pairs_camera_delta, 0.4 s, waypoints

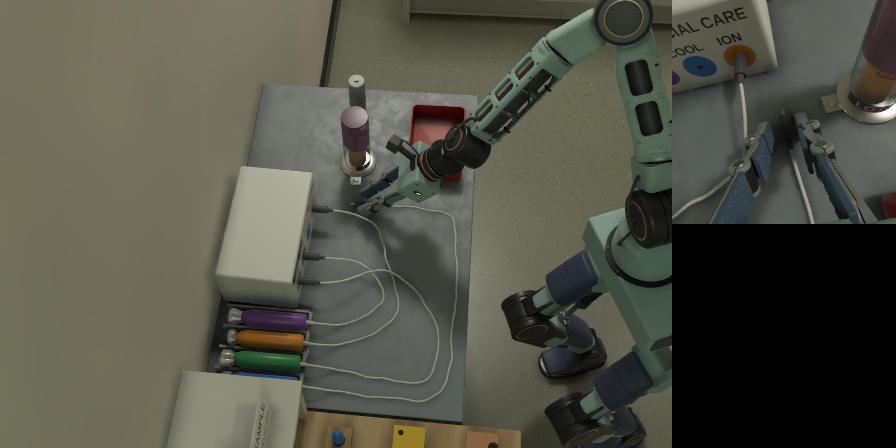R 68 -50 1848, -61 33 72, 10 -87 48, 28. Camera 1612, -6 -50 -87

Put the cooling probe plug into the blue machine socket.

position x=-1 y=+3 z=+7 rotation rx=+0.1 ry=+0.1 rz=+0.1
